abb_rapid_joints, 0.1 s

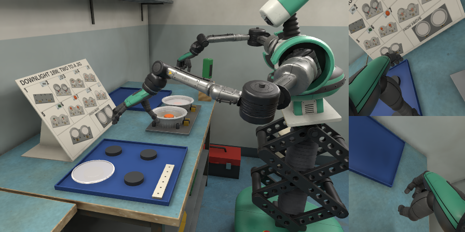R joints 127 70 -113 105 68 -62 52, 595 -336 902, 1 -1 -100, 98 -18 1, 18, tips 15 23 124, 15 70 126, 6 44 75, -10 40 66, -21 39 59. L joints 77 64 -58 96 57 -70 41, 623 343 862, -1 -1 -100, -99 -17 1, 96, tips 15 29 114, 21 -122 114, 4 -123 115, -13 -123 111, -28 -117 92. Torso joints 160. Base. Camera 279 1169 1229, 22 -91 -36, -97 -24 0
T_ROB_R: MoveAbsJ [127.1,69.9,-112.9,105.0,68.4,-61.5,51.6], vmax, fine, tool0;
T_ROB_R: g_MoveTo 18.4;
T_ROB_R: Set_thumb [14.9,23.3,124.4];
T_ROB_R: Set_index [15.4,69.7,125.6];
T_ROB_R: Set_middle [6.5,43.7,74.6];
T_ROB_R: Set_ring [-9.7,39.9,65.9];
T_ROB_R: Set_little [-21.4,39.4,59.2];
T_ROB_L: MoveAbsJ [76.7,63.6,-57.7,96.4,56.5,-70.1,40.5], vmax, fine, tool0;
T_ROB_L: g_MoveTo 96.0;
T_ROB_L: Set_thumb [15.0,28.6,113.9];
T_ROB_L: Set_index [20.9,-121.9,114.0];
T_ROB_L: Set_middle [3.8,-122.6,115.2];
T_ROB_L: Set_ring [-12.7,-122.9,111.4];
T_ROB_L: Set_little [-28.4,-117.5,91.9];
Set_torso [159.8];
Set_base [0.0,0.0,0.0];

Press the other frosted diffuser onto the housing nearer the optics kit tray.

T_ROB_R: MoveAbsJ [127.0,69.8,-112.9,105.0,68.4,-61.5,51.6], vmax, fine, tool0;
T_ROB_R: g_MoveTo 18.2;
T_ROB_R: Set_thumb [15.0,23.3,124.5];
T_ROB_R: Set_index [15.9,69.4,125.5];
T_ROB_R: Set_middle [6.5,43.8,74.8];
T_ROB_R: Set_ring [-9.9,40.0,65.6];
T_ROB_R: Set_little [-21.0,39.3,59.6];
T_ROB_L: MoveAbsJ [76.3,64.3,-56.6,89.3,56.1,-69.0,38.8], vmax, fine, tool0;
T_ROB_L: Set_thumb [14.9,28.9,113.7];
T_ROB_L: Set_index [20.8,-121.5,114.3];
T_ROB_L: Set_middle [3.9,-122.9,115.1];
T_ROB_L: Set_ring [-12.7,-123.0,111.3];
T_ROB_L: Set_little [-28.6,-119.0,91.1];
